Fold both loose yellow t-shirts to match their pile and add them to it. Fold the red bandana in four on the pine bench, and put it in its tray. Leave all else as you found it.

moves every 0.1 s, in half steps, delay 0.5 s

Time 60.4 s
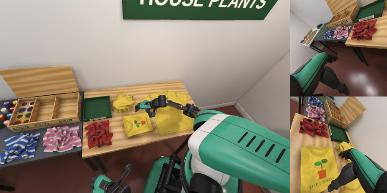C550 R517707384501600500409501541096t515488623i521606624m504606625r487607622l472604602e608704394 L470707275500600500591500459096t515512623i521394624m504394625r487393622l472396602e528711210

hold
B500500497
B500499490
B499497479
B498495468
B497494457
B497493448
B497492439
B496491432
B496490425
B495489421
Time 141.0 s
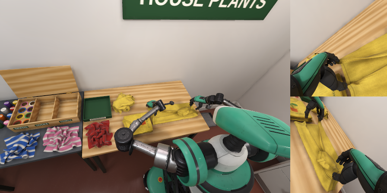C550 R623712409500600500430500571035t515522625i521572625m504572626r488572622l473575609e716684359 L540724402502600495530495405076t515499625i521408625m504408625r487407622l472406607e489666317

L509514475t500504499i500496500m500495500r500495500l499495497
L509514475500496500500m500497500
L509514475t500504499i500496499m500496500r500495500l499494497
L511516474500496500500m500497500
L509512479
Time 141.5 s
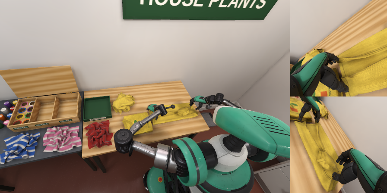C550 R623712409500600500430500571035t515522625i521572625m504572626r488572622l473575609e716684359 L542728397502600496534495406090t515506624i521401625m504401625r487400622l473403606e489667315

L506506489
L500502496
hold
hold
hold
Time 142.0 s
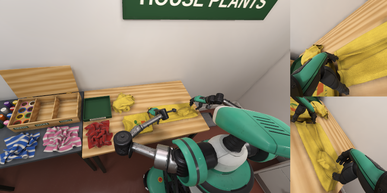C550 R623712409500600500430500571035t515522625i521572625m504572626r488572622l473575609e716684359 L544732391502600496537495407096t515511623i521395624m504395625r487393622l472397603e488669313

hold
Li499500500m500508500r500503500
Li497500500m500530494r500526500l501510505
Li495500500m501553474r501556483l504540505
Li495500500m502553453r502560458l507563484
Lm502532456r503540450l506556459
Lr501514463l503528456
Lr501502485
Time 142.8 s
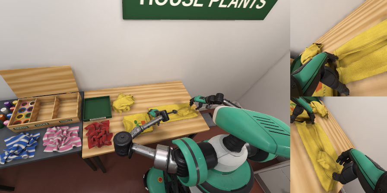C550 R623712409500600500430500571035t515522625i521572625m504572626r488572622l473575609e716684359 L545733389502600496538495408096t515512623i521394624m504395625r487393622l472395602e488669313

Ll501500492
Ri500501500 Lr500500498l501500498
Rt500495501i500506502m500495497r500499499 Lr500500498l501500498
Rt500485502i498517502m501482485r500485492l501494499 Lr500500498
Rt500474500i496527500m502472465r501470474l505475488 Lr500500498l500500498
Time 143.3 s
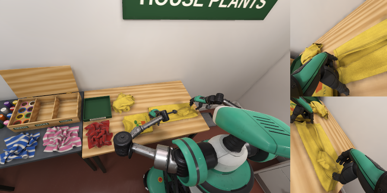C550 R623712409500600500430500571035t515522625i521572625m504572626r488572622l473575609e716684359 L545733389502600496538495408071t515512623i516396624m506456577r490460574l478462571e488669313

Rt500471498i494526497m502479461r502470454l506465470 Lr500500498l500500498
Rt500479497i496517496m501490466r502482457l505472456
Rm501498484r501496471l501488464
Rm500498493l501499482 Ll500499499
Rm500500496r500501496l501500496
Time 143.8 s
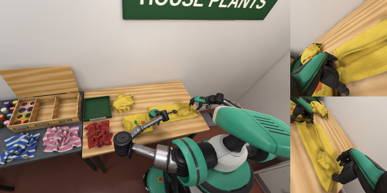C550 R623712409500600500430500571043t515513626i520583628m505560617r488564617l473571609e716684359 L545733389502600496538495408071t515512623i515396624m506456575r490460568l479462562e488669313

Rl501500498
Rr500501499
Rt500503501i500501500 Li500501500
R499498503500498500500t500502501i500502500l500500498 L502488499500504500500t501498501i500502501m500500499
R501498508500494500500t500504501i499500500l500501498 L504472499501512502500t501493502i500507502m500500498r500499498l500500499
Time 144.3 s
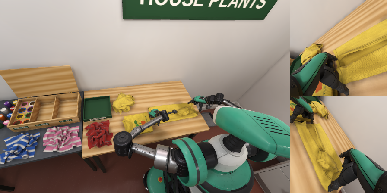C550 R623712409500600500430500571069t515488623i515602625m506543577r490539568l479539563e716684359 L545733389502600496538495408071t515512623i515396624m506456575r490460567l479461560e488669313

R503498512500490500500l500500499 L506460500503520501500t500496501i499500500m500500499r500499500l500501500
R503500512500488500500l500500499 L510458498504522500500t500493502i500507502r500500499l500500499
R503500514500486500500t500502501i500499501 L513460499504522500500t500486503i500515502m500500498r500500498l500500498
R503498514500486500500t500510502i501490502m500500498r500500498l500500498 L515464500503522501500t500498500i500501500m500500501r500500501l500500501
R503498514502488499500t500502500i500499500m500499500r500500499l500501500 L516470502503522501500t500493501i500504500m500500499r500500499l501500500
R503498514502488499500t500502500i500497500m500500501 L518480501504522500500t500507498i500492498m500500502r500500502l501500502
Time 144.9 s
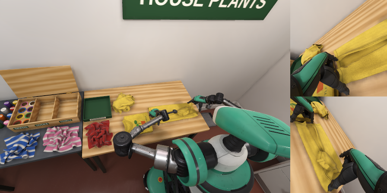C550 R623712410500600500428500570068t515490624i515602625m506544574r490540567l479539560e716684359 L545731389502600496535495406067t515510624i516400626m506456574r490460566l479461559e488668312

R503500514500486500500t500499499i500499499m500500501r500500501l500500501 L522488500503524501500t500502498i500499498
R504500516500484500500 L527496502502526499500r500500501
R505500517500484500500t500506499i500497499 L535498506500528500500t500499499i500502499e503494514
R506500519500484500500t500502500i500494500m500500499l501500499 L544500508500528500500t500497500i500502500
R506500521500484500500t500513501i500484500m500500497r500500497l501500498 L554498511500528500500t500488501i500512501m500500498r500500498l500500499
